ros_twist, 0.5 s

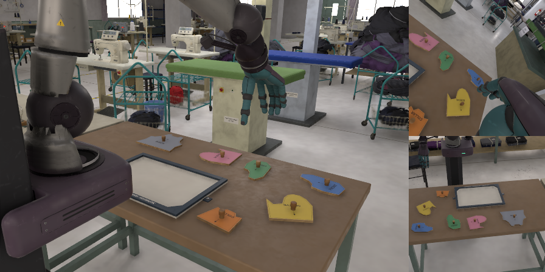R 430 -214 323, 0 0 -100, 100 0 0, 96, tips 15 -12 123, 21 106 124, 4 106 125, -13 107 122, -28 104 102. Base. Camera -303 -577 554, 77 54 -33, 58 -82 1

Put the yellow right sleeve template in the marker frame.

twist: {linear: {x: 0.003, y: 0.003, z: 0.000}, angular: {x: 0.00, y: 0.00, z: 0.00}}
gripper: {position: 0.096}
thumb: {thumb_x: 0.000, thumb_y: 0.000, thumb_z: 0.000}
index: {index_x: 0.000, index_y: 0.000, index_z: 0.000}
middle: {middle_x: 0.000, middle_y: 0.000, middle_z: 0.000}
ring: {ring_x: 0.000, ring_y: 0.000, ring_z: 0.000}
little: {little_x: 0.000, little_y: 0.000, little_z: 0.000}
cmd_vel: {linear: {x: 0.145, y: 0.071}, angular: {z: -0.007}}
